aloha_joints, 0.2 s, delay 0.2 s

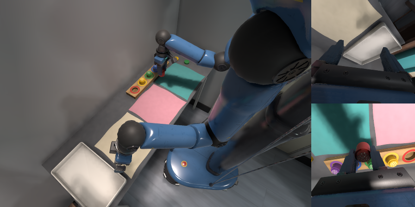R joints -18 11 99 0 -110 18, 474 -89 99, 0 0 -100, 0 100 0, 37. L joints 47 -12 133 4 -103 -12, 311 444 158, 27 19 -95, -56 83 0, 94. Torso joints 713. Base. Camera 107 490 748, 33 -46 -83, -82 -58 -1
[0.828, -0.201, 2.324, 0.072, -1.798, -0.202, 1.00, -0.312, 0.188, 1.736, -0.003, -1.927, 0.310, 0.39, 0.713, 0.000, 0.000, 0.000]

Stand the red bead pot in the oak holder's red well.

[0.829, -0.201, 2.324, 0.073, -1.798, -0.202, 1.00, -0.432, 0.354, 1.501, 0.001, -1.855, 0.431, 0.33, 0.713, 0.000, 0.000, 0.000]
